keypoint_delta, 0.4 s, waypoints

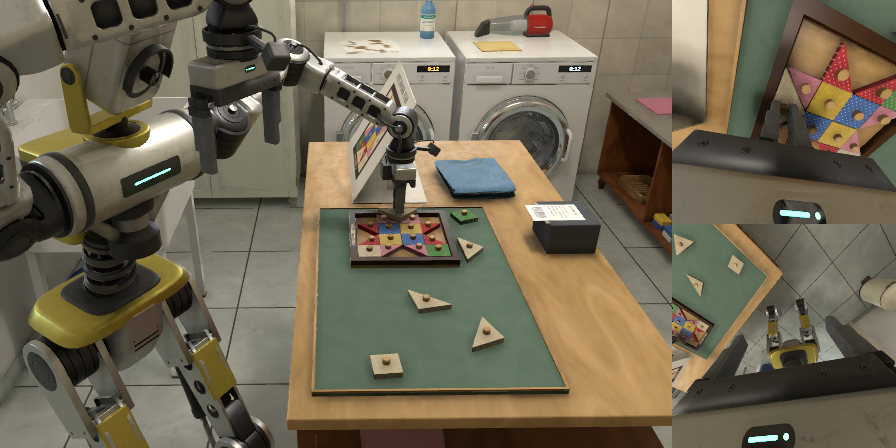R -123 305 771, 0 100 0, -56 0 -83, 110. L 145 688 1360, 0 100 1, 14 1 -99, 12. Base. Camera 743, 0 48 88, 100 1 0

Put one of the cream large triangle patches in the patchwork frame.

R500500500 L499510499498501511501501487 B500500500
